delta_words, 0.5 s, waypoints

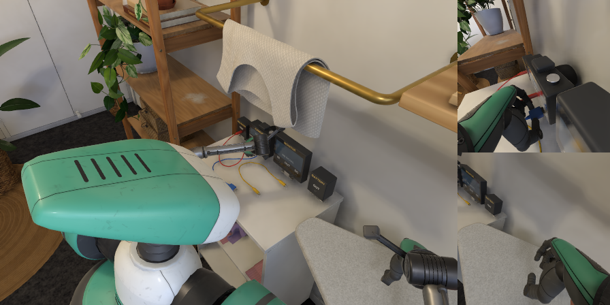R 357 665 360, -11 99 10, 67 0 74, 15, tips 17 25 106, 17 68 108, 7 43 74, -10 40 66, -21 39 59. L 117 831 958, 34 91 26, 57 2 -82, 8, tips 18 -30 107, 18 -61 109, 7 -45 62, -10 -43 56, -22 -42 51. Base. Camera 868, -1 65 76, 100 2 0

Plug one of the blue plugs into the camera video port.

R right 1 down 1 tipaway 0 close 1t500500500i500499500m500500499r500500500l501500500 L right 4 away 2 ccw 1 close 8t504470480i507529475m500500500r501500500l501501501 B500500500
